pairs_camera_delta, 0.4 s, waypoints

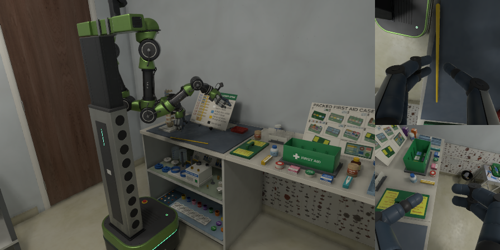R 244 -110 1479, 68 65 -34, -52 10 -85, 45, tips 0 -32 129, 12 30 130, -12 31 131. L -46 26 1839, 6 94 32, 58 -29 76, 19, tips 0 19 146, 12 -17 147, -12 -18 147. Base. Camera 1507, -6 -95 -32

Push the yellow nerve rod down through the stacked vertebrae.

R: position x=+0 y=+0 z=+0 grip=+1 thumb thumb_x=+0 thumb_y=+0 thumb_z=+0 index index_x=+0 index_y=+0 index_z=-1 middle middle_x=+0 middle_y=+1 middle_z=+0 | L: position x=+0 y=+11 z=+4 rotation rx=+0.0 ry=+1.7 rz=+0.5 grip=+1 thumb thumb_x=+0 thumb_y=+1 thumb_z=+0 index index_x=+0 index_y=+1 index_z=+0 middle middle_x=+0 middle_y=+0 middle_z=+0 | base forward=-1 left=+0 turn_left=+0.0
